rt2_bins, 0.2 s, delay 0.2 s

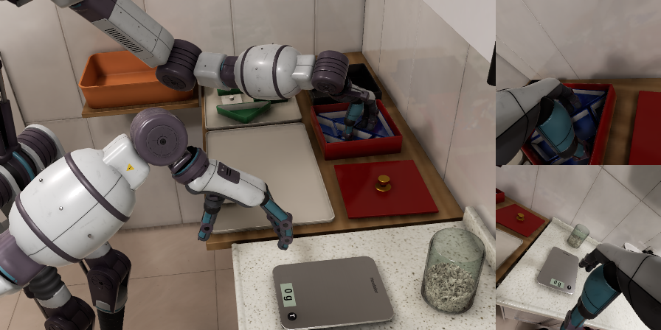R 597 -121 204, 0 0 -100, 97 26 0, 119, tips 21 -14 152, 30 130 154, 6 130 155. L 683 516 50, 1 0 -100, -33 -94 0, 79, tips 21 -9 153, 34 -106 155, 9 -110 155. Base. Camera 899 -774 864, -32 75 -58, 93 36 -6

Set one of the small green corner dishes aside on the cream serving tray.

0 128 128 128 128 128 128 0 128 128 128 128 128 128 128 128 128 128 128 141 128 128 128 89 128 128 128 128 128 128 128 128 128 128 128 128
